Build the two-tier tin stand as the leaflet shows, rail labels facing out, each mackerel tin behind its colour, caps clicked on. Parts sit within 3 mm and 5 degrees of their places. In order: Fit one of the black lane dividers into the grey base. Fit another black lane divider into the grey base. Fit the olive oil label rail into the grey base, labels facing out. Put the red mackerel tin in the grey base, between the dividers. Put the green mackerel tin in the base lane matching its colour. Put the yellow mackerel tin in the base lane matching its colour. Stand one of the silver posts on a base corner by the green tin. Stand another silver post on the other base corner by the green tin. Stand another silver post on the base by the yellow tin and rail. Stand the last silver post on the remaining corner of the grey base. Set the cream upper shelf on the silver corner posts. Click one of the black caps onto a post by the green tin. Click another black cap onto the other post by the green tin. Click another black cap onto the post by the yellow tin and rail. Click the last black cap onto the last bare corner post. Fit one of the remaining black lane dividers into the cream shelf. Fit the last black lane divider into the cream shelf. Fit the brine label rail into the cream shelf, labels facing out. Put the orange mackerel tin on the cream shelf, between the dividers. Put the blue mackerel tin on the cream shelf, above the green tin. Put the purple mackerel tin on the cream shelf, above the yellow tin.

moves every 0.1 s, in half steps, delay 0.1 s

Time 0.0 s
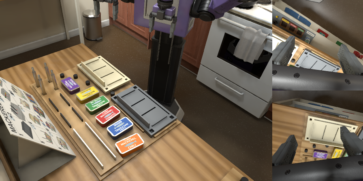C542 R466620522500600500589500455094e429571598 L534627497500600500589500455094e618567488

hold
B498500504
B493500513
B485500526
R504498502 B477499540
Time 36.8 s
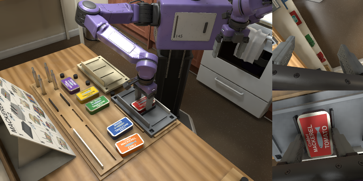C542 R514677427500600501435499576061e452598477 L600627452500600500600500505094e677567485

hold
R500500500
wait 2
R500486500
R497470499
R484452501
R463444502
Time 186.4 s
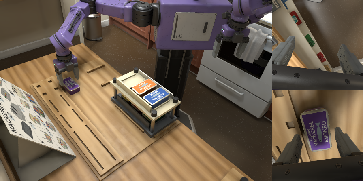C542 R425676461500600500575500566072e443611542 L600627452500600500600500505094e677566486

R502532499
R502532499
R500524500
hold
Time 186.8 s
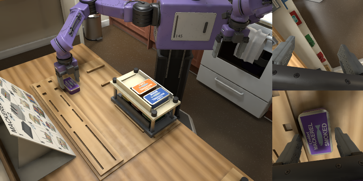C542 R425681461500600500575500566072e443611541 L600627452500600500600500505094e677566486

hold
R501500502499500498481
R501500502
hold
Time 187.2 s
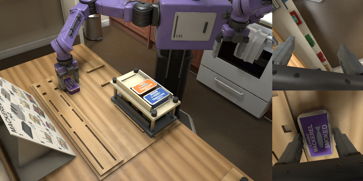C542 R425682461500600500575500567057e443612541 L600627452500600500600500505094e677566486

hold
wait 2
R503480501500500500500
R508458497500496500500
R534422491500482500500
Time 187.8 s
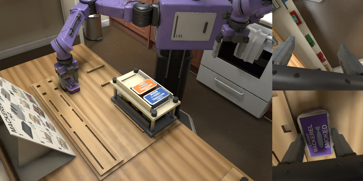C542 R425681461501600500575499567058e443612541 L600627452500600500600500505094e677566486

R563398484500464500500
R596386476500446500500
R617386472500434500500
R631394468500426500500
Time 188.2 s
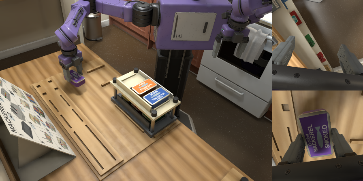C542 R435666458500600500561500579058e443610542 L600627452500600500600500505094e677566486

R639402465500420500500
R643410465500416500500
R649416464500414500500
R654424463500412500500
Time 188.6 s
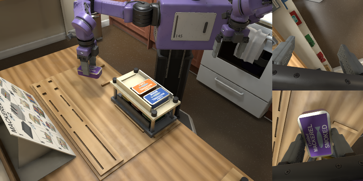C542 R456651453500600500523500597058e441609535 L600627452500600500600500505094e677566486

R658432463500410500500
R662442461500408500500
R662456461499408498500
R652482464499414498500
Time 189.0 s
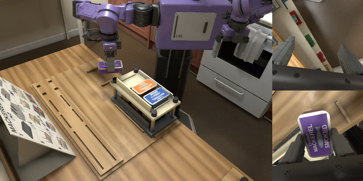C542 R480640446500600500474500597058e438609518 L600627452500600500600500505094e677566486

R634508469499424498500
R599532478500444500500
R563544487500464500500
R529538494
